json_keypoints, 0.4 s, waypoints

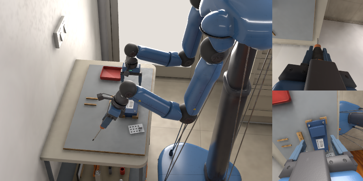R 419 -143 139, 1 0 -100, -100 9 -1, 86. L 529 262 248, 48 5 -88, 10 99 11, 33. Base. Camera 376 1392 1468, 1 -74 -67, -100 -1 0
{"right": {"points": [418.3, -143.7, 259.5, 472.1, -148.2, 139.8, 366.3, -138.6, 139.1]}, "left": {"points": [471.5, 255.8, 353.2, 531.6, 287.6, 250.9, 526.2, 235.6, 245.1]}, "base": [0.0, 0.0, 0.000]}

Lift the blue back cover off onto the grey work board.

{"right": {"points": [418.5, -143.5, 181.7, 471.2, -147.6, 61.6, 365.3, -138.9, 61.8]}, "left": {"points": [471.7, 255.7, 352.8, 530.2, 271.4, 248.7, 528.1, 251.7, 246.5]}, "base": [0.2, -0.1, 0.000]}
